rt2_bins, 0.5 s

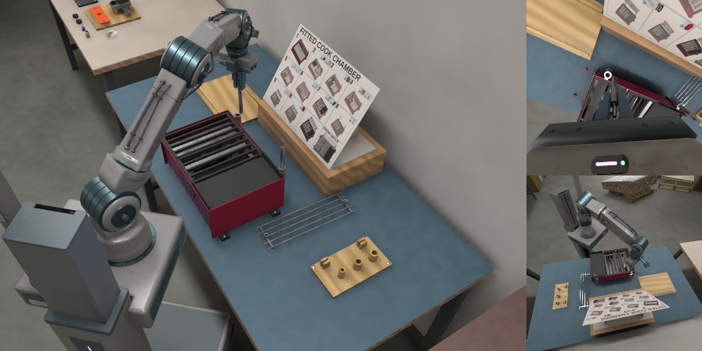R 637 -180 285, 0 -1 -100, -32 -95 1, 13. Base. Camera -607 -519 1252, 66 14 -74, 20 -98 0

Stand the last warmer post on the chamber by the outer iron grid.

0 134 136 121 128 129 129 255 128 128 128
